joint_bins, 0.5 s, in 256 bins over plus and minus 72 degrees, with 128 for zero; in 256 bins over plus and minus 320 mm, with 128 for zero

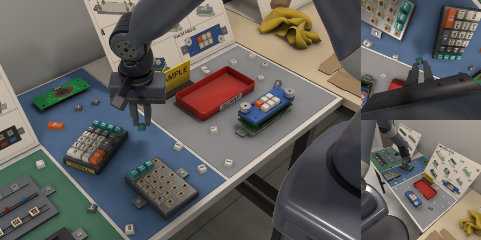R joints -20 48 89 -11 41 78, 508 136 870, 8 -10 -99, 77 64 0, 15. Torso joints 539. Base. Camera -10 604 1477, 49 -57 -66, -76 -65 0

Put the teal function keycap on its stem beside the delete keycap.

116 123 140 131 131 206 26 128 128 128 128
